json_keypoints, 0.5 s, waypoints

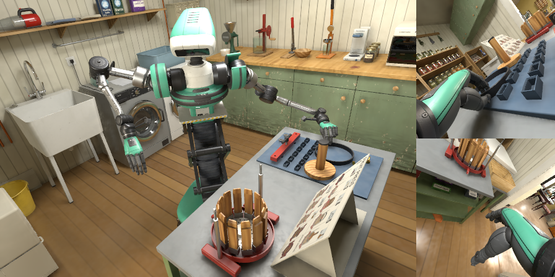R 367 -346 136, 0 -1 -100, 96 26 0, 96, tips 15 -12 123, 21 105 125, 4 106 125, -12 107 122, -28 104 102. L 303 638 26, 66 -14 -74, -72 16 -67, 2, tips 15 -43 122, 23 -60 125, 6 -60 125, -10 -41 63, -21 -40 56. Base. Camera 1376 -112 808, -86 8 -50, 15 98 -10
{"right": {"points": [366.4, -344.9, 256.4, 310.8, -360.8, 136.3, 422.8, -330.3, 136.6], "thumb": [15.1, -12.3, 123.0], "index": [21.3, 104.5, 124.6], "middle": [4.1, 106.0, 125.3], "ring": [-12.5, 107.1, 121.5], "little": [-28.1, 104.4, 102.2]}, "left": {"points": [224.2, 655.2, 115.2, 294.9, 640.1, 18.8, 311.1, 636.5, 33.8], "thumb": [15.2, -42.6, 122.5], "index": [23.1, -60.1, 124.9], "middle": [6.5, -59.8, 124.7], "ring": [-9.6, -40.5, 62.6], "little": [-20.8, -39.8, 56.2]}, "base": [0.0, 0.0, 0.000]}

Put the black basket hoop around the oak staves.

{"right": {"points": [366.5, -345.1, 256.3, 311.0, -361.0, 136.2, 422.9, -330.5, 136.4], "thumb": [14.9, -12.0, 123.1], "index": [21.4, 105.3, 124.6], "middle": [3.7, 105.6, 125.5], "ring": [-12.6, 106.7, 121.6], "little": [-28.2, 104.3, 102.2]}, "left": {"points": [224.7, 655.4, 170.1, 296.5, 640.2, 74.6, 311.0, 637.0, 88.1], "thumb": [18.0, -61.0, 113.7], "index": [21.5, -50.0, 121.4], "middle": [6.0, -48.8, 119.8], "ring": [-9.6, -41.0, 58.2], "little": [-21.0, -40.4, 53.1]}, "base": [0.0, 0.1, 0.000]}
